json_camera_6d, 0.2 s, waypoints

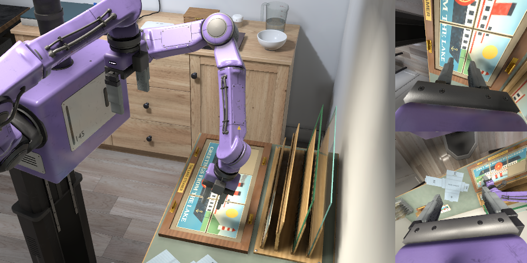R -150 -79 1062, 1 81 59, 45 -53 72, 94. L 43 207 1408, -26 73 63, 93 37 -4, 36. Base. Camera 1068, -1 -81 -59
{"right": {"position": [-0.150, -0.079, 1.062], "rotation": [-0.891, -0.262, 0.369, 0.453, -0.532, 0.716], "gripper": 0.094}, "left": {"position": [0.043, 0.207, 1.408], "rotation": [0.260, -0.575, 0.776, 0.930, 0.366, -0.041], "gripper": 0.036}, "base": [0.000, 0.000, 0.000]}

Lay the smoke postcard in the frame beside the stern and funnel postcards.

{"right": {"position": [-0.150, -0.079, 1.062], "rotation": [-0.892, -0.262, 0.370, 0.453, -0.532, 0.715], "gripper": 0.094}, "left": {"position": [0.096, 0.188, 1.372], "rotation": [0.260, -0.574, 0.776, 0.954, 0.278, -0.114], "gripper": 0.036}, "base": [0.000, 0.000, 0.000]}
